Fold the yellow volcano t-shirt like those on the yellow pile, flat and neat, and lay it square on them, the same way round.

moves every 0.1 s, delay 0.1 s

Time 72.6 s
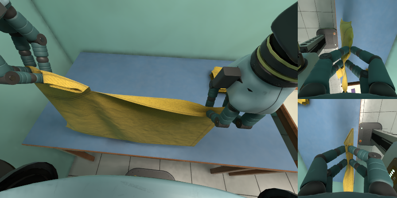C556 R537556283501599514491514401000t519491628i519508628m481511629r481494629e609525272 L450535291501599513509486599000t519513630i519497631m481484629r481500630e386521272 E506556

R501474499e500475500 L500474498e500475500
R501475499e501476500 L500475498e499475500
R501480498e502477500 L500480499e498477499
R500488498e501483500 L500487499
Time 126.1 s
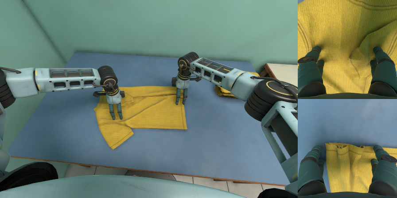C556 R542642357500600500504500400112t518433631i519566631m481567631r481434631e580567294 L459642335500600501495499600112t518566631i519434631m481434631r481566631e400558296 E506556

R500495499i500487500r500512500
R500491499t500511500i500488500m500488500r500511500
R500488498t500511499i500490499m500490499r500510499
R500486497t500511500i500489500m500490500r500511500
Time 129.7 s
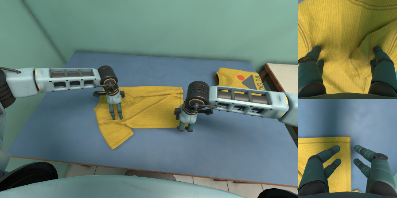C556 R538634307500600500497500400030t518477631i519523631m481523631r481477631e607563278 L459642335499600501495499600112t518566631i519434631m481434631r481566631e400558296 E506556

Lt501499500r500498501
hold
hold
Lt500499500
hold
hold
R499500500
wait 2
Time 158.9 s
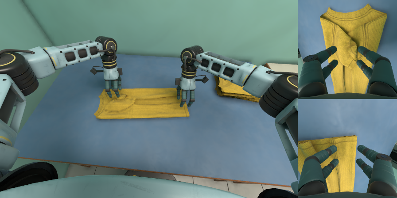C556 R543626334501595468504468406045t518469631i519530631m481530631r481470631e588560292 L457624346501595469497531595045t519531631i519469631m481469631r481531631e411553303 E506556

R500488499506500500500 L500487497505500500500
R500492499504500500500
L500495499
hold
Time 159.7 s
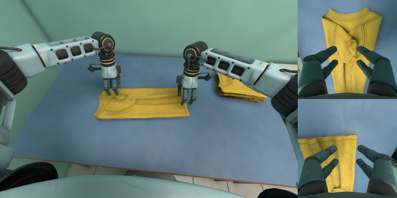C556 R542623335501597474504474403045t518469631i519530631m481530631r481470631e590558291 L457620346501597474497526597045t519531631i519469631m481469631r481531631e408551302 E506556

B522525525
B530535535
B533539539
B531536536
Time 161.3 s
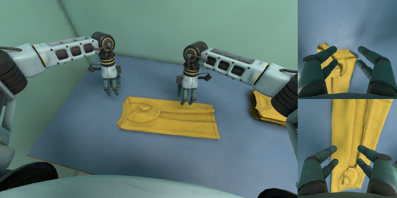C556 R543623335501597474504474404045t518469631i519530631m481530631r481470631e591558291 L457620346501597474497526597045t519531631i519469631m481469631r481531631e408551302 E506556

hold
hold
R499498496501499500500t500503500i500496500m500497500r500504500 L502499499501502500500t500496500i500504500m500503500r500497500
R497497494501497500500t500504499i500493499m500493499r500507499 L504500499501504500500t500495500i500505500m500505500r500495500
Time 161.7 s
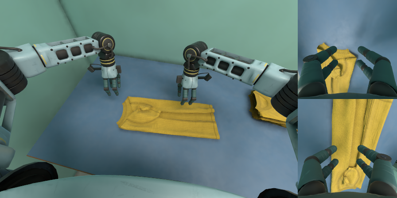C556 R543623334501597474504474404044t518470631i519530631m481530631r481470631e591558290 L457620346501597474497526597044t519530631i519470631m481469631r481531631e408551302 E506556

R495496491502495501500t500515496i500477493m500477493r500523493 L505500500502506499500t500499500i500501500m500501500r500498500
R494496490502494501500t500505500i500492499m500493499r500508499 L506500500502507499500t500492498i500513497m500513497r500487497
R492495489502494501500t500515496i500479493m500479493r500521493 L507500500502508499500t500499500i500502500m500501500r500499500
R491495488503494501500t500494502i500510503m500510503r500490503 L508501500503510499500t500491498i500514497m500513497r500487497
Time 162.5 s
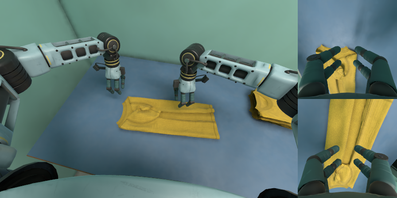C556 R537620328502598480519480404034t518474631i519525631m481525631r481475631e594557289 L462621347499598480518520596033t519525631i519475631m481476631r481524631e411551303 E506556

R485495484504490501500 L511502501504514498500
R484495484504489501500 L511502501504515498500
R483496483504489502500 L511502501504515498500
R482496483504488502500 L511502502505516498500
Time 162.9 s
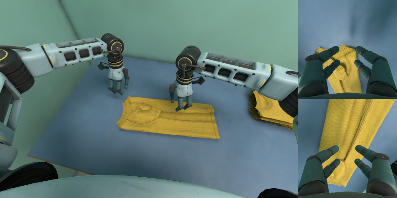C556 R532619323503599485531485406036t518474631i519526631m481526631r481475631e594556289 L465622348498599484534515593035t519525631i519474631m481475631r481525631e412552304 E506556

R480497483505488502500 L511502501505517498500
R479497483505488502500 L510503501505518498500
R478498483505487502500 L509503501505518498500
R477498484505487502500 L508503501505518498500
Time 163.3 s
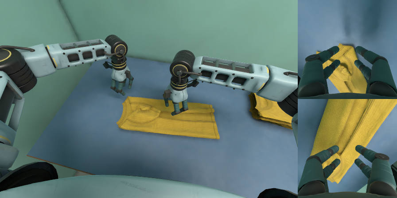C556 R525618318503600491544491410036t518474631i519526631m481526631r481475631e592556290 L468623349497599490552510585035t519526631i519474631m481475631r481525631e413552305 E506556

R476499484505486503500 L507503501505519498500
R476499485505486503500 L506503501506519497500
R475499485505486503500 L505504500506519497500
R475499486505486502500 L503504500505519497500
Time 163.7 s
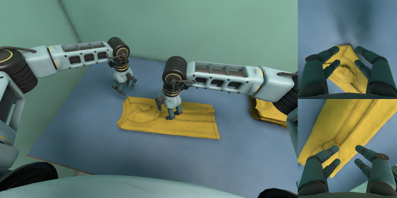C556 R517618314501600497557497418036t518474631i519526631m481526631r481475631e589557292 L471624350499600497569503573035t519526631i519474631m481475631r481525631e413552304 E506556

R473500486503485502500 L502504500504519498500
R473501488502484501500 L501504501502518499500
R472502488501484501500 L501504501501517500500
R471503489500483500500 L501504500500517500500
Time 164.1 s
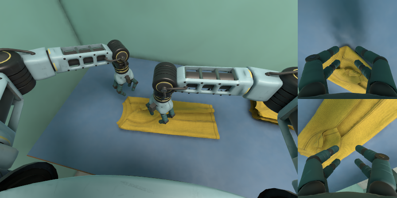C556 R508618310500600500571500429036t518474631i519526631m481526631r481475631e583557294 L471626351500600500582500557035t519526631i519474631m481475631r481525631e412553304 E506556

R470505489500483500500 L501504500500517500500
R470506490500483500500 L500504500500517500500
R470508491500484500500 L500504500500516500500
R470508492500485501500 L500504500500516500500
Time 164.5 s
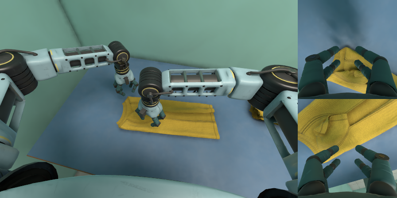C556 R499620307501600500583500444036t518474631i519526631m481526631r481475631e574558297 L471627351500600500592500540035t519526631i519474631m481475631r481525631e413554304 E506556

R470509493500485501500 L501504500501515500500
R470510494500485501500 L501504500501515500500
R470511494501486500500 L501504500500514500500
R471511495501486500500 L500504499500514500500
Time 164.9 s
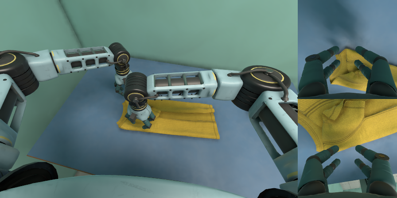C556 R489623305500600500591499459036t518474631i519526631m481526631r481475631e564560298 L471629351500600500597500524035t519526631i519474631m481475631r481525631e414554304 E506556

R472510495501487501500 L500504499500513500500
R473510496500487501500 L500504499500512500500
R475510496500488501500 L501504499500511500500
R476510497500489500500 L501503499500511500500
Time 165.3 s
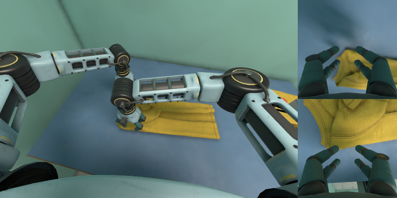C556 R479627304500600500596500473036t518474631i519526631m481526631r481475631e555562298 L471631351500600500600500509035t519526631i519474631m481475631r481525631e414555304 E506556

R478510498500490500500 L501503499500510500500
R479509498501491501500 L501502499500509500500
R481508498501492501500 L501502499501508500500
R483507498501493501500 L501502499501508500500
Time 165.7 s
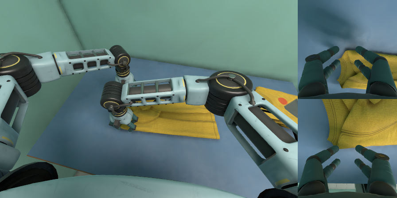C556 R472630303500600500599500484036t518474631i519526631m481526631r481475631e547563297 L471632351500600500600500499035t519526631i519474631m481475631r481525631e414556304 E506556

R485506498500494500500 L501502499500507500500e502497501
R487506499500494500500 L500502499500506500500
R492504499
L501500499
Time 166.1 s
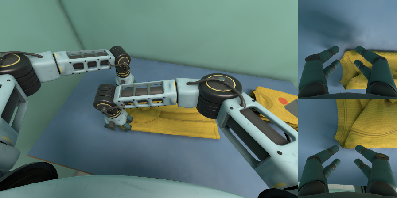C556 R467632303501600500600499490036t518474631i519526631m481526631r481475631e542564295 L471632351500600500600500491035t519526631i519474631m481475631r481525631e415555305 E506556

hold
hold
hold
hold
hold
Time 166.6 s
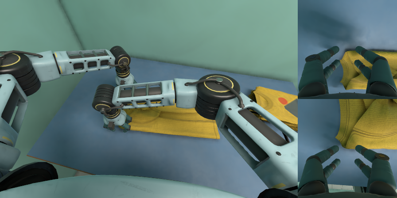C556 R467632303500600500600500491036t518474631i519526631m481526631r481475631e542564295 L472632352500600500600500491035t519526631i519474631m481475631r481525631e415555305 E506556

R501501499 L500501499
R501502499 L501502499
R501505499 L501504499
R500506499 L502506499
R500508499 L502508499
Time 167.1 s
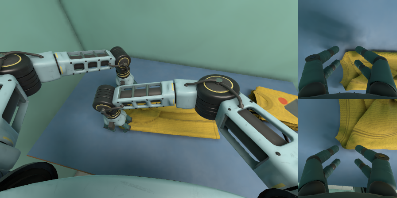C556 R467634303500600500600500491036t518474631i519526631m481526631r481475631e542565295 L472634352500600500600500491035t519526631i519474631m481475631r481525631e415555305 E506556

R500508499 L502509499
R501509498 L502509499
R501510498 L502509499
R501510498 L502510499
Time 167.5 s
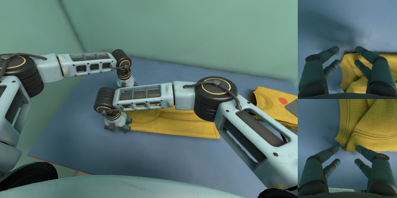C556 R467637303500600500600500491036t518474631i519526631m481526631r481475631e541566294 L472637352500600500600500491035t519526631i519474631m481475631r481525631e416557305 E506556

R500510499 L502510499
R500509499 L502509499
R501508499 L502508499
R501507499 L502506499
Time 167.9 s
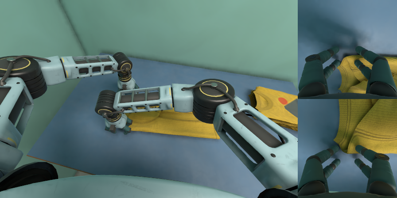C556 R467640303500600500600500491036t518474631i519526631m481526631r481475631e540568294 L473640352500600500600500491035t519526631i519474631m481475631r481525631e417558305 E506556

R501505499 L501505499
hold
Lr500502501
hold
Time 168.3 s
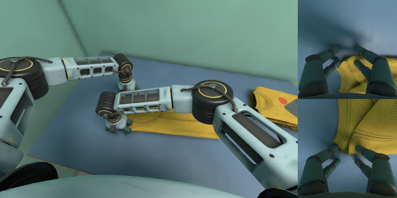C556 R467641303501600500600499491035t518474631i519525630m481526631r481475631e540568294 L473641352501600500600499491035t519526631i519474631m481475631r481525630e417559306 E506556

R501502499500500501500i500501501
Lr500503501
Ri500502501
hold
Rt500505500i500497501m500496500r500505500 Lt500495500i500505500m500504500r500497501
hold
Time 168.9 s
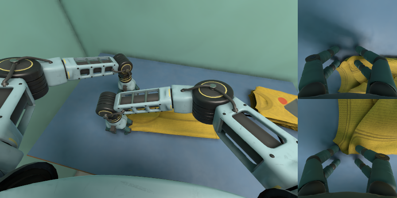C556 R467641303501600501600499491034t518475631i519525630m481525631r481475631e540568294 L473641352501600500600499491034t519525631i519475631m481475631r481525630e417559306 E506556

Ri500496500m500496500 Lt500495500m500504500r500496501
Rt500504500i500496500m500496500r500505500 Lt500495500i500505500m500504500r500496500
Rt500504500i500496500m500496500r500504500 Lt500495500i500505500m500504500r500495500
Rt500504500m500496500r500504500 Lt500495500i500505500m500504500r500495500
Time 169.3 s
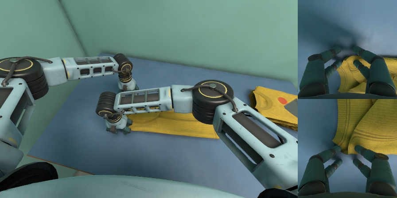C556 R467641303501600501600499491027t518481631i519523631m481520631r481481631e540568294 L473641352501600500600499491021t519518631i519481631m481480631r481522631e417559306 E506556

Rt500504500m500496500r500504500 Lt500495500i500505500m500504500
Rt500504500i500496500m500496500r500504500 Lt500495500i500505500m500504500r500495500
Rt500504500m500496500r500504500 Lt500495500i500505500m500504500
Rt500504500i500501500m500496500r500504500 Lt500495500i500505500m500504500r500501500
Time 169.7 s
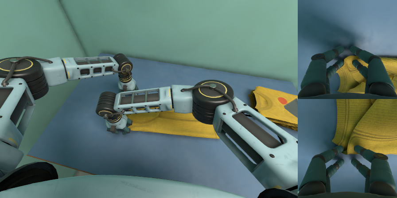C556 R467641303501600501600499491020t518485631i519522630m481516631r481485631e540568294 L473641352501600500600499491009t519512631i519486631m481484631r481519631e417559306 E506556

Rt500504500m500496500r500504500 Lt500495500i500505500m500504500r500501500
Rt500504500m500496500r500504500 Lt500495500i500505500m500504500
Rt500504500i500502501m500499500r500504500 Lt500495500i500505500m500501500
Rt500505500i500502501m500502500r500504500 Lt500495500i500505500m500498500r500501501
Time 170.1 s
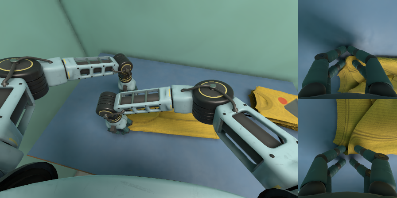C556 R467641303501600501600500491017t518490631i519523630m481512631r481490631e540568294 L473641352501600500600499491000t519506631i519491631m481488631r481520630e417559306 E506556

Rt500505500r500504500 Lt500494500i500505500
Rt500505500r500499500 Li500506499
Rt500505500i500502501 Li500507499
Rt500505500 Lt500495498i500506498m500502500r500499500
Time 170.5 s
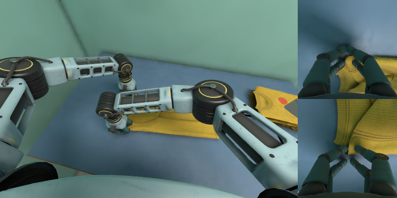C556 R467641303500600501600500491012t518495631i519523630m481514631r481491631e540568294 L473641352501600500600499491000t519504633i519492633m481486631r481520631e417559306 E506556

Rt500503498i500497500m500496498r500505498 Lt500486493i500520490m500516494r500484495
Rt500514491i500477492m500476489r500524487 Lt500475484i500535476m500532482r500468484
Rt500523483i500461480m500462475r500538473 Lt500467474i500545459m500540468r500457470
Rt500525481i500458473m500462470r500538467 Li500545459m500535471r500463473
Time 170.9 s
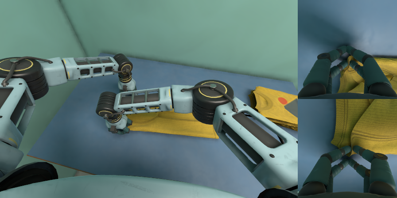C556 R467641303500600501600500491000t518502628i519517629m481508628r481498628e540568294 L473641352500600500600499491000t519502631i519493632m481495628r481511628e417559306 E506556

Ri500461474r500536468 Lr500464473
Lt499469476
hold
hold
Lt500469476
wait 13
R501499499 L501499499
R501496499 L502497499500500501500
R502494499500500501500 L503494499
R504491499 L504491499
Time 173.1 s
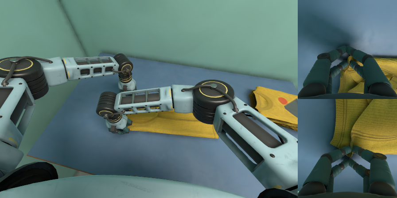C556 R467640303500600500600500491000t518502628i519517629m481507628r481498628e541568294 L473641352500600500600500491000t519501631i519493632m481495628r481511628e418559306 E506556

R506489499500500501500 L505488498500500501500
R507487498500500501500 L507486498
R508485498500500502500 L509485498501500502500
R510484498 L510484498
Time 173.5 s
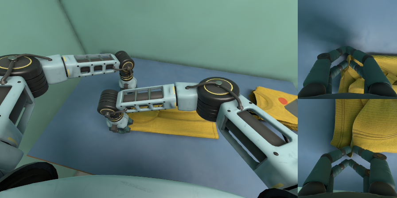C556 R469637303499600500600501491000t518502628i519517629m481507628r481498628e543566295 L474637352499600500600501491000t519501631i519493632m481495628r481511628e418557306 E506556

R513482498500500502500 L513482498500500503500
R517480498500500502500 L516480498
R520478497500500503500 L519478497500500503500
R523476496500500503500 L522477496
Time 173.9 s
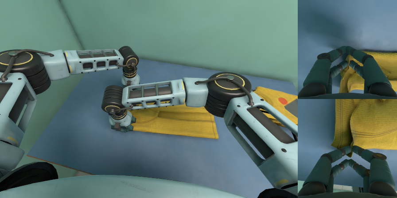C556 R473630302496600501599504491000t518502628i519517629m481507628r481498628e551563297 L479631351496600500600504491000t519501631i519493632m481495628r481511628e422554307 E506556

R525475496500500503500 L525475496501500503500
R528474496 L528474496500500503500
R529474496500500502500 L529474496500500503500
R531474496500500502500 L530474496500500503500
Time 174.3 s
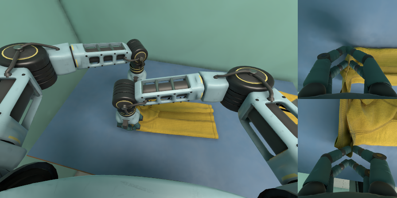C556 R482622301493600501599507491000t518502628i519517629m481507628r481498628e562559298 L487623350493600501599507491000t519501631i519493632m481495628r481511628e428551309 E506556

R530474495500500503500 L530474496501500503500
R529474496500500503500 L529474496501500504500
R528475496500500503500 L528475496
R527477496500500503500 L527477495500500504500
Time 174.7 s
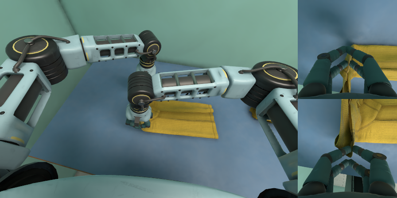C556 R491614300489599502599511491000t518502628i519517629m481507628r481498628e573556297 L497614349489599501599511491000t519501631i519493632m481495628r481511628e437548310 E506556

R526478496500500503500 L526477496500500503500
R525479496500500503500 L525478496501500504500
R525479496500500503500 L524479496501500503500
R524480496 L523480496501500503500
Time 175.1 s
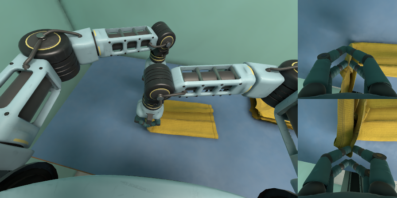C556 R499607299485599502598515491000t518502628i519517629m481507628r481498628e584553294 L505607348485599501598515491000t519501631i519493632m481495628r481511628e446545310 E506556

R522481496500500502500 L522482496500500503500
R520483497500500502500 L521483497500500503500
R519485497500500502500 L519485497
R517486497500499502500 L518486497501500502500
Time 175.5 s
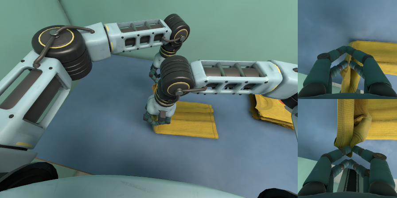C556 R506601299482598502598518491000t518502628i519517629m481507628r481498628e592551291 L512602348482598501598518491000t519501631i519493632m481495628r481511628e455542309 E506556

R515488497500500502500 L515487496501500502500
R513489497 L513488497
R512491498500500501500 L511490497
R510492498500500501500 L509492498500500501500
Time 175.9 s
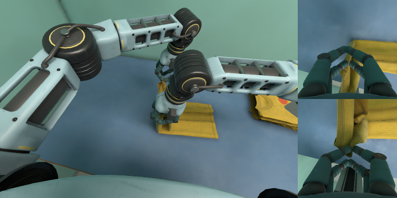C556 R511597298480598502598520491000t518502628i519517629m481507628r481498628e597550288 L517598347480598502598520491000t519501631i519493632m481495628r481511628e461541307 E506556

L506495498
hold
R500499499
R499499499
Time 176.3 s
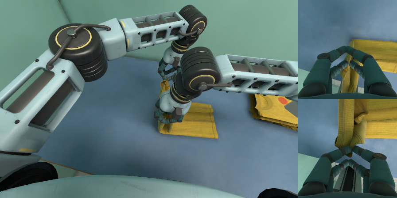C556 R513596298479598502597521491000t518502628i519517629m481507628r481498628e599550286 L518597347479598501597521491000t519501631i519493632m481495628r481511628e463541307 E506556

hold
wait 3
R498499499 L498499499
hold
hold
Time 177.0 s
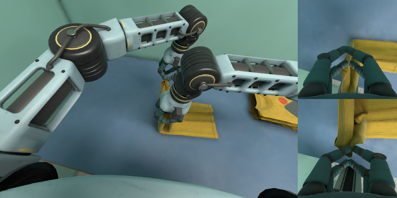C556 R513596298479598502597521491000t518502628i519517629m481507628r481498628e599550286 L518597347480598502597521491000t519501631i519493632m481495628r481511628e463541307 E506556

hold
R499500499 L499499498
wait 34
R498499499 L498500499
R497499499 L496500499 B500498500
R495499499 L495499499 B500497500
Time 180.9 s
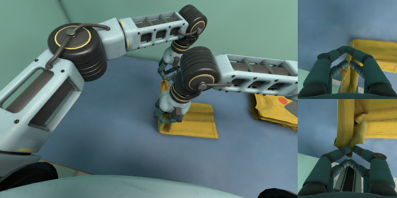C556 R512596298479598502597521491000t518502628i519517629m481507628r481498628e599550287 L518597347480598502597521491000t519501631i519493632m481495628r481511628e463541307 E506556

R495500499 L494499499 B500495500
R494500500 L494499499 B500495500
R492500500 L492499500 B500494500
R490500500 L490499500 B500493500
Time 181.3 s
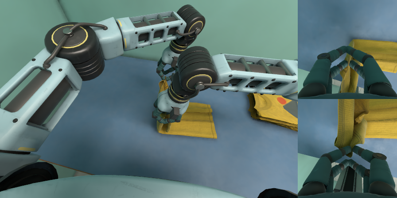C556 R511596298479598502597521491000t518502628i519517629m481507628r481498628e597550288 L516597347480598502597521491000t519501631i519493632m481495628r481511628e461540307 E506556

R488499500 L488499500 B500491500
R488499500 L487500500 B500490500
R488499500 L487500500 B500490500
R486500500 L486500500 B500489500
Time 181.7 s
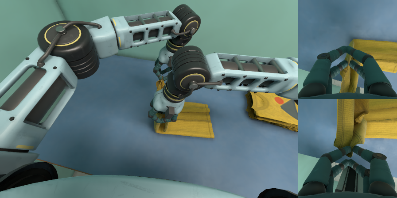C556 R507596298480598502597521491000t518502628i519517629m481507628r481498628e594549290 L513596347480598502597520491000t519501631i519493632m481495628r481511628e457540308 E506556

R484500501 L484499500 B500488500
R483500500 L483499500 B500487500
R483499501 L483499500 B500487500
R482499500 L481500500 B500486500
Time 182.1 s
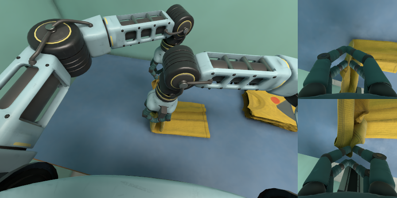C556 R502596299480598502597520491000t518502628i519517629m481507628r481498628e589549292 L508596348480598502598520491000t519501631i519493632m481495628r481511628e452540309 E506556

R481499501 L480500501 B500485500
R480500500 L480500501 B500484500
R480500501 L480499501 B500484500
R479500501 L479499500 B500483500
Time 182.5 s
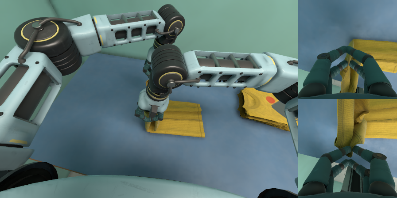C556 R497596299480598502597520491000t518502628i519517629m481507628r481498628e584549295 L503597348480598502598520491000t519501631i519493632m481495628r481511628e447539310 E506556

R478499501 L478499500 B500483500
R477499501 L477499500 B500483500
R477499501 L477499501 B500482500
R477499501 L476499501 B500482500
